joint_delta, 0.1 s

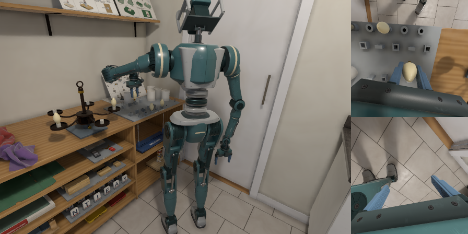R joints 1 26 -84 34 -155 9 60, 83 -329 482, 0 0 -100, 0 -100 0, 110. L joints 55 55 -63 95 -109 89 62, 466 310 953, 0 -1 -100, -44 90 -1, 33. Torso joints 501. Base. Camera -997 446 1421, 87 -29 -41, -29 -95 5

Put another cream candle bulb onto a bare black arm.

L485556538477524502665490 B500500500
